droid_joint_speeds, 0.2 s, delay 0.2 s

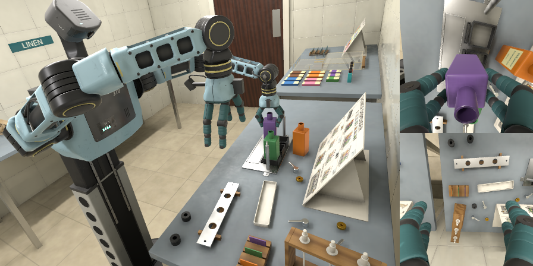R joints 119 5 -107 54 -59 97 136, 544 -31 403, 0 0 -100, 0 100 0, 112, tips 19 -66 131, 19 66 131, -19 66 131, -19 -66 131. L joints 99 63 -117 70 -79 75 13, 513 476 162, -1 -1 -100, 99 15 -1, 48, tips 19 32 131, 19 -32 131, -19 -32 131, -19 32 131. Torso joints 761. Base. Camera 785 -527 686, -48 75 -46, 87 46 -17

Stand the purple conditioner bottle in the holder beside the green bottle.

[0.00, 0.00, 0.00, 0.00, 0.00, 0.00, 0.00, 0.00, 0.000, 0.000, 0.000, 0.000, 0.000, 0.000, 0.000, 0.000, 0.000, 0.000, 0.000, 0.000, 0.00, 0.01, 0.00, 0.02, -0.01, -0.01, -0.01, 0.71, 0.000, 0.000, 0.000, 0.000, 0.000, 0.000, 0.000, 0.000, 0.000, 0.000, 0.000, 0.000, 0.000, 0.000, 0.000, 0.00]
